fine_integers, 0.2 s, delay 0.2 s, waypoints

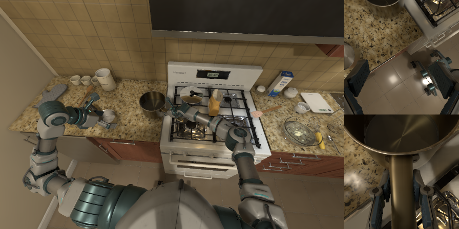R 601 176 106, 35 61 -71, 87 -50 0, 31. L 332 380 351, 49 -28 -82, -49 -87 1, 96. Base. Camera 57 19 884, 56 11 -82, 20 -98 0
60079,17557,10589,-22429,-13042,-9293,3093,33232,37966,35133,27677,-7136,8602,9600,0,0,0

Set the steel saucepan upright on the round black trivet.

60024,17623,10006,-22791,-13222,-8753,5911,33301,38001,35119,27564,-7063,8670,9600,-6,-66,0
